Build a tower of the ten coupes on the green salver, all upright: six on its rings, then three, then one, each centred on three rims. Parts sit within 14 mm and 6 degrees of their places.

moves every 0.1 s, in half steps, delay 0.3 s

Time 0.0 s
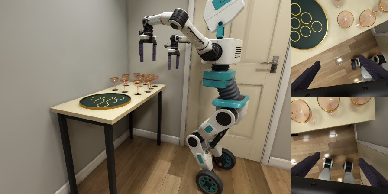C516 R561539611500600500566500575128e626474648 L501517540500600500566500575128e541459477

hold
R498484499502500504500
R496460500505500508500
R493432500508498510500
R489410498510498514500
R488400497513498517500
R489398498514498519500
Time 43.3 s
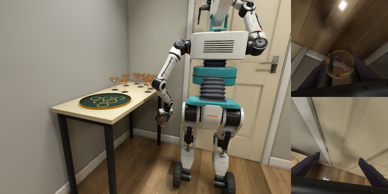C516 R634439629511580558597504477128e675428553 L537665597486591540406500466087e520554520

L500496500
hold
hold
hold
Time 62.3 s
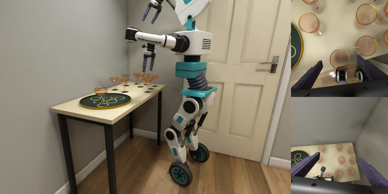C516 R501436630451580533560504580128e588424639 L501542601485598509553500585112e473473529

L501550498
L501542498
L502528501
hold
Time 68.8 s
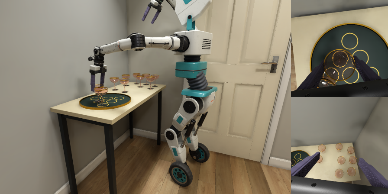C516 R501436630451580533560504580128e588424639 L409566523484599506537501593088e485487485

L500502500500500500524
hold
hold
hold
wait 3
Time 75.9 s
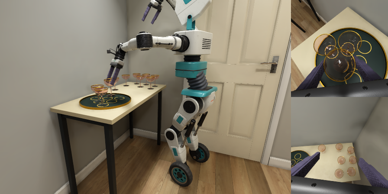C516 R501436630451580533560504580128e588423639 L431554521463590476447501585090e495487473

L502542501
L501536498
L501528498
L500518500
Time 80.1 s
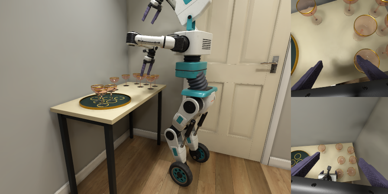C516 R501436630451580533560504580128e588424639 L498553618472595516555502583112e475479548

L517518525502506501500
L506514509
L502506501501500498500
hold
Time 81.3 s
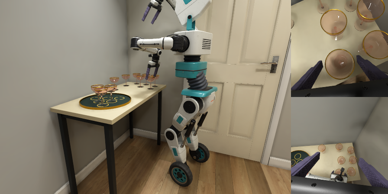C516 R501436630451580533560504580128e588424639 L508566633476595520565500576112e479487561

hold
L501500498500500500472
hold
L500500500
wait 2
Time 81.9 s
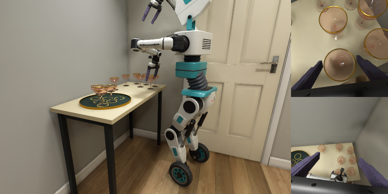C516 R501436630451580533560504580128e588424639 L508567632476595520565500576112e479487561

hold
L500496500
L496476495500502500500
L488452490
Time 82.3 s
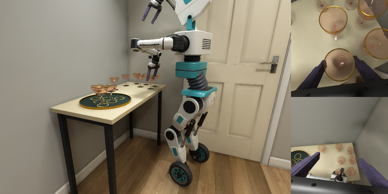C516 R501436630451580533560504580128e588424639 L508567633476595520565500576089e479487561

L467446470500504500500e479462447
L446450447500508500500e474464417
L433462434500512500500e474478396
L431474430498514499500e479490387
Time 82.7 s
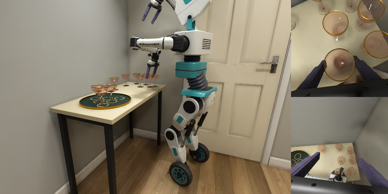C516 R501436630451580533560504580128e588424639 L505559629477595521567500574089e477482555

L429482429498514499500e490494389
L429488429500516500500
L427492428499516502500
L427494428499516502500
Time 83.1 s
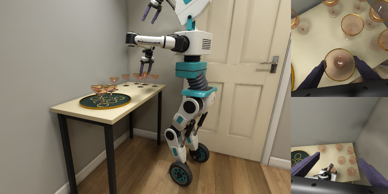C516 R501436630451580533560504580128e588424639 L491553616480595523573499568089e473479537

L427496428499518502500
L429498429500520500500
L427498428500520500500e531506418
L427498428499518502500e532504428
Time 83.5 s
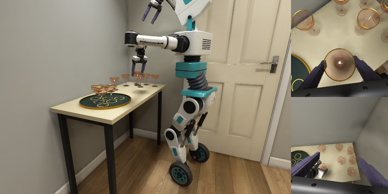C516 R501436630451580533560504580128e588424639 L473552598483595526583499556089e475482506

L429500429499518502500e530506441
L429502429499520502500
L427500428499520502500
L429498426499518502500
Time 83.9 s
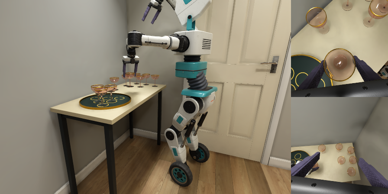C516 R501436630451580533560504580128e588424639 L458552582487595528590499544089e482483490

L429500426499516502500
L427500428499516502500
L427500428499516502500
L429502429499514502500
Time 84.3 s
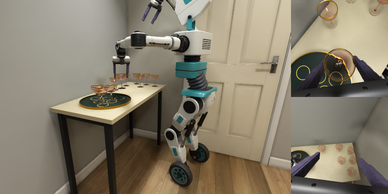C516 R501436630451580533560504580128e588424639 L444552568491595530595499532089e486485483

L433502434499512502500
L442504442499510502500
L463512462499506502500
L483518482
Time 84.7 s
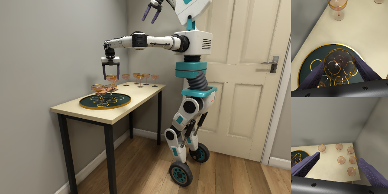C516 R501436630451580533560504580128e588424639 L426552550494595531598499520089e488486482

L494514494
hold
hold
hold
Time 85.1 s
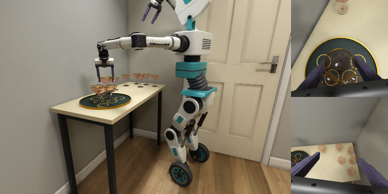C516 R501436630451580533560504580128e588424639 L421555545495595531598500518089e487486483

L501516498
L501534498
L501540498
L503534499
L502526501e495498504
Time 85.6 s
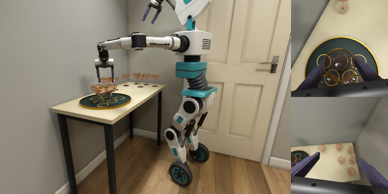C516 R501436630451580533560504580128e588424639 L421558545495595531598500518089e487487483

L500516500
L500510500
L500506500
L500502500
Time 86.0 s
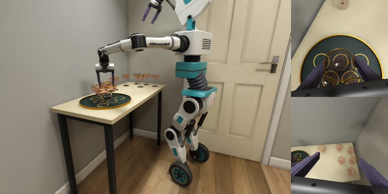C516 R501436630451580533560504580128e588423639 L421564545495595531598500518089e486487483

hold
hold
L500500500500502500523
hold
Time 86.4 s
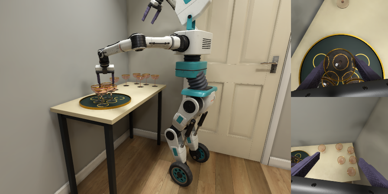C516 R501436630451580533560504580128e588423640 L421566545494595531598500518089e486487484

hold
hold
hold
hold
hold
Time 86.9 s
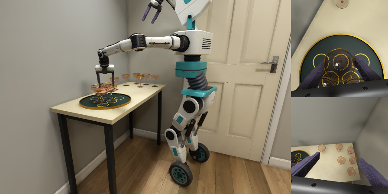C516 R501436630451580533560504580128e588423640 L421566545495595531599500517100e486487484

hold
L500474500
L501448506500498500500
L499440535500492500500
L498446567500486500500
L497466590498482499500
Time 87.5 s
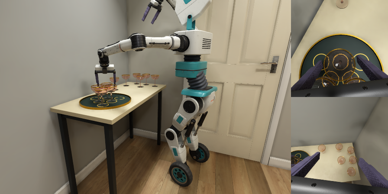C516 R501436630451580533560504580128e588423640 L421564545495595531599500517112e486487483

Re500502500 L498486600498476499500e468486553
L497496605500472500500e467486562
L498498603500470500500e473486565
Re500502496 L498502603500470500500
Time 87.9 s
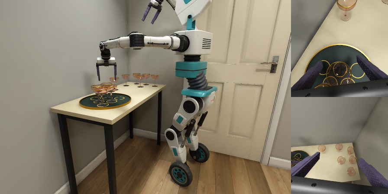C516 R501436630451580533560504580128e588423640 L421553558492595530597500526112e483485489

L497500602502468501500
L498500603502468501500
L498502603500470500500
L497502605500472500500
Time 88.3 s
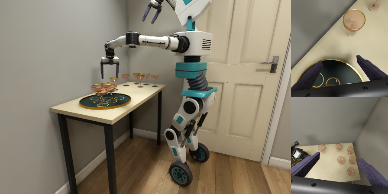C516 R501435630451580533560504580128e588424639 L420552584485595526587500549112e475481508

L498502603502472501500
L501502595502476501500
L499504583500482500500
L498512556500490500500
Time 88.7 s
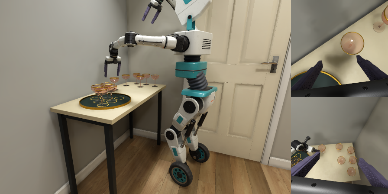C516 R501436630451580533560504580128e588424639 L420553607480595522573500568112e472481531

L500520526502496501500
L497514508
L499504502
hold
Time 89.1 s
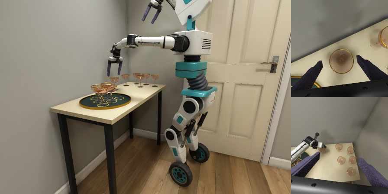C516 R501436631451580533560504580128e588424639 L420555622477595519565500576112e474483545

hold
L501530498499500502500
L501556498
L500556500
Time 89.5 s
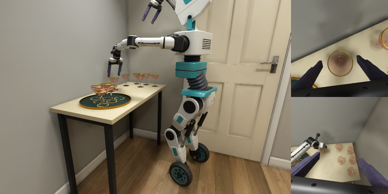C516 R501436630451580533560504580128e588424639 L420556623477595520565500576112e474483545

L500538500
L502518501
L500504500
hold
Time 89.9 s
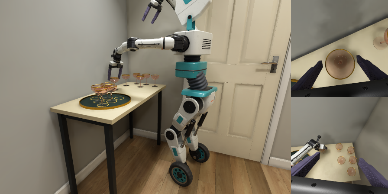C516 R501436630451580533560504580128e588424639 L420565622476595519565500576112e474487546

hold
L500500500500500500472
hold
hold
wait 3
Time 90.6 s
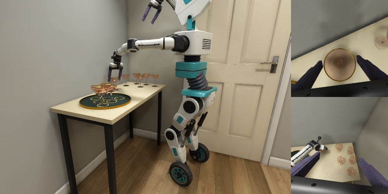C516 R501436630451580533560504580128e588424639 L420567622476595520565500576112e474489546

L499486497
L499462497500500500497e499476494
Re500500500 L497434493e497462486
L495414482e497456479
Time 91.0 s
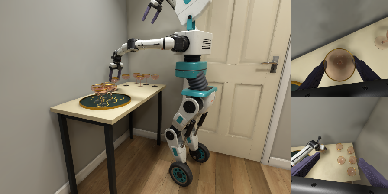C516 R501436630451580533560504580128e588424639 L420567622476595520565500576087e474489546

L489410465500498500500
L486414448500496500500
L481426433500496500500
L477438424500494500500
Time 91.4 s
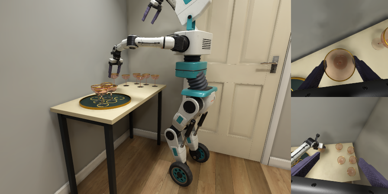C516 R501436630451580533560504580128e588424639 L419555620476595520565501576087e474482543

L474452415498492499500
L473464409498492499500e505486437
L472472406500490500500e507490433
L471478403500490500500e509492437
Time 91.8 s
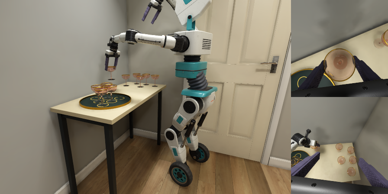C516 R501436630451580533560504580128e588424639 L415538606475595519562500579087e473475531

L471484403500490500500
L470488402500490500500
L470492402500490500500
L471496401498490499500
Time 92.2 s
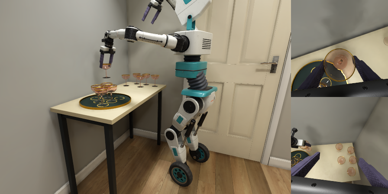C516 R501436630451580533560504580128e588424639 L409531586474595517556500583087e474473516

L471504403498490499500
L472516406500492500500
L476538416499494502500
L479562432499496502500e509520470
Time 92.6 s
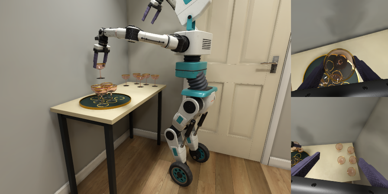C516 R501436630451580533560504580128e588424639 L402530564473595515550500587087e477475505

L486578455500496500500e507516481
L492582479
L498570492
L501550498
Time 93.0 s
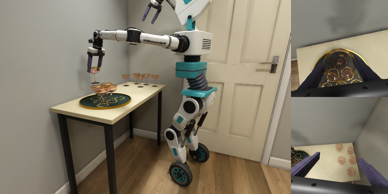C516 R501436630451580533560504580128e588424639 L397538546472595514546500589087e479479497

L502526501
L502508501
hold
L500498500
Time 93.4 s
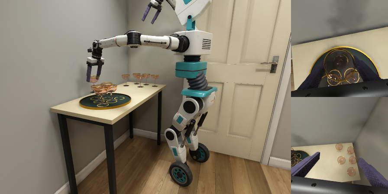C516 R501436630451580533560504580128e588424639 L396554543472595514545500589087e479483496

hold
L499508502
L501526503
L501538503
L500540500
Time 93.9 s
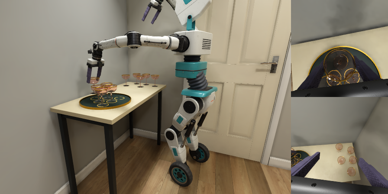C516 R501436630451580533560504580128e588424639 L396555543472595514545500589087e479483496

L500532500
L500522500
L500514500
L500508500
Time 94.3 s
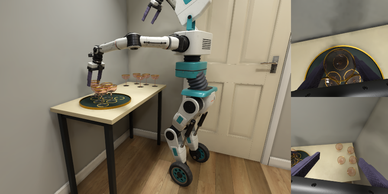C516 R501436630451580533560504580128e588424639 L396562543472595514545500589087e479485497

hold
hold
hold
L501500498500500500525
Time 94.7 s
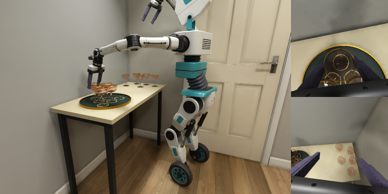C516 R501436630451580533560504580128e588424639 L395566543472595514545500589087e478487497

hold
hold
hold
hold
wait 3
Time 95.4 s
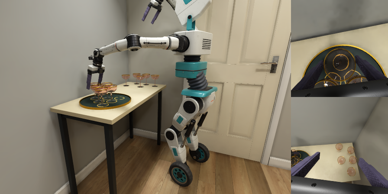C516 R501436630451580533560504580128e588424639 L396566543472595514545500589112e478487497

L501472503
L503442507
L518426523500502500500
L535428546
L551450566500504500500e500476500
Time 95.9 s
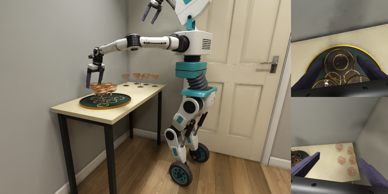C516 R501436630451580533560504580128e588424639 L396560543472595514545500589112e479485496

L561476579500506500500
L566492587500506500500
L567498588498506499500
L566502590499506497500
